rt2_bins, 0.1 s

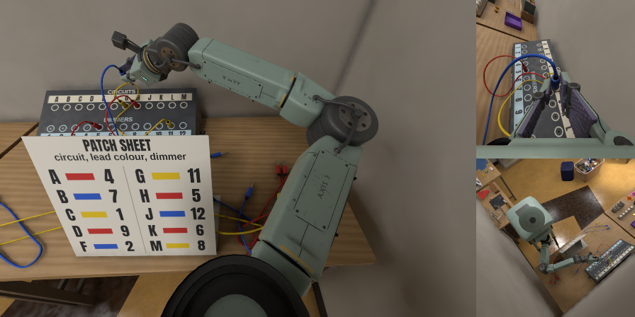R 786 297 1092, 48 78 -40, 83 -24 51, 15. Base. Head -2 47. Camera 236 -2 1312, 68 -2 -73, -3 -100 0

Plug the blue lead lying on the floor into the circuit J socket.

0 130 128 122 127 130 128 255 128 128 128 128 128
